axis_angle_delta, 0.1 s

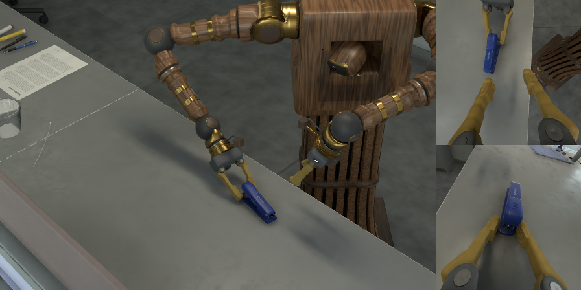R 403 -314 19, 70 49 -52, 57 -82 0, 33. L 456 -164 136, -24 -44 -87, -88 48 0, 55. Camera 1771 -291 1298, -77 -5 -63, -3 100 -4

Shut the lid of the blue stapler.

right position: 0.3 -0.1 0.2; rotation: 0.03 -0.99 -0.15 0.4; gripper: 5.5
left position: 0.0 -0.1 0.0; rotation: 0.87 0.49 -0.02 0.1
